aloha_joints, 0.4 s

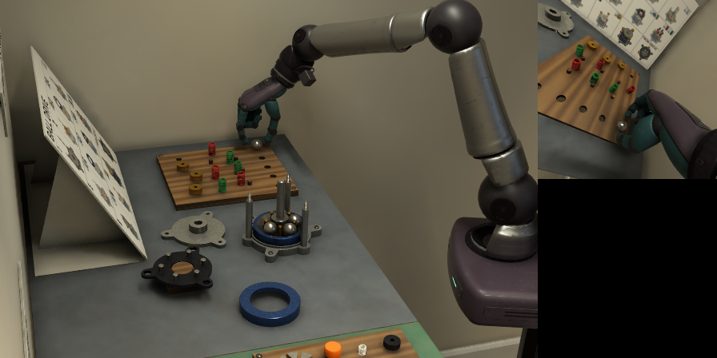R joints 22 25 -16 85 44 53 -71, 565 -216 28, 0 0 -100, 97 25 0, 21, tips 14 22 124, 15 72 125, 6 43 74, -10 40 66, -21 39 60. Torso joints 493. Base. Camera 454 1466 844, 4 -88 -48, -100 -6 3
[0.378, 0.438, -0.274, 1.486, 0.770, 0.919, -1.245, 0.22, 0.014, 0.022, 0.124, 0.015, 0.072, 0.125, 0.006, 0.043, 0.074, -0.010, 0.040, 0.066, -0.021, 0.039, 0.060, 0.493, 0.000, 0.000, 0.000]

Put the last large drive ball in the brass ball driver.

[0.384, 0.447, -0.264, 1.507, 0.784, 0.893, -1.269, 0.22, 0.015, 0.021, 0.124, 0.015, 0.072, 0.125, 0.006, 0.043, 0.074, -0.010, 0.040, 0.066, -0.021, 0.039, 0.059, 0.493, 0.000, 0.000, 0.000]
